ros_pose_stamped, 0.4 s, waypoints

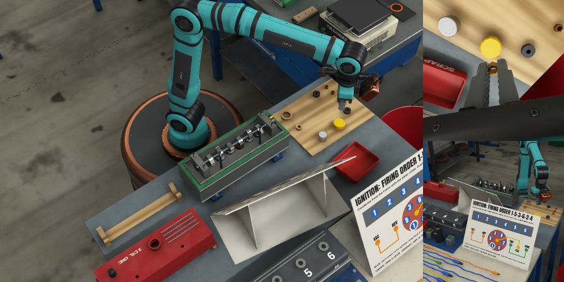R 626 305 127, 0 0 -100, -67 74 0, 12. Camera 1324 -681 1553, -49 31 -81, 61 79 -7
pose: {position: {x: 0.6261, y: 0.3051, z: 0.1274}, orientation: {x: 0.358, y: -0.934, z: 0.001, w: 0.001}}
gripper: {position: 0.0120}

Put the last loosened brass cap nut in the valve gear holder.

pose: {position: {x: 0.6423, y: 0.3566, z: 0.0826}, orientation: {x: 0.131, y: -0.991, z: 0.002, w: 0.000}}
gripper: {position: 0.0000}
